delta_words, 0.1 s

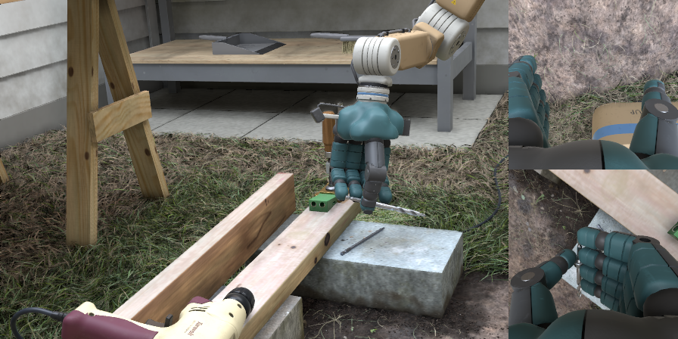R 167 492 1316, -17 95 -25, -15 23 96, 5, tips 0 -41 181, 43 -10 168, 14 -10 168, -14 -10 168, -43 -10 168. L 722 460 1035, 0 100 0, -74 0 67, 156, tips 0 97 180, 43 -93 183, 14 -93 183, -14 -93 183, -43 -93 183. Camera 694, -2 31 95, 100 8 0

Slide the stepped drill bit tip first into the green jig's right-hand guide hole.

R left 39 up 4 near 2 tipaway 8 ccw 14 tipleft 5 close 5t500512498i500495496m500495496r500495496l500495496 L right 0
